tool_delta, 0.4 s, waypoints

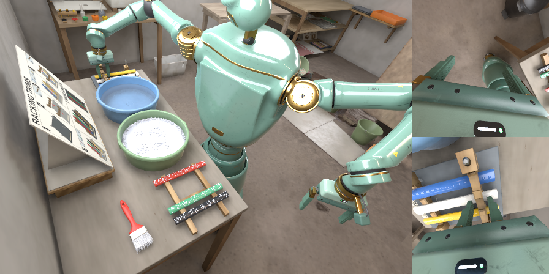R -437 681 1057, 0 100 0, -84 0 -54, 32. L 444 584 314, -1 100 -1, -96 0 30, 110. Base. Camera 1520, 11 70 70, 99 -15 0

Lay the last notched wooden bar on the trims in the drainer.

R501501500500500500500 L500500500 B500500500
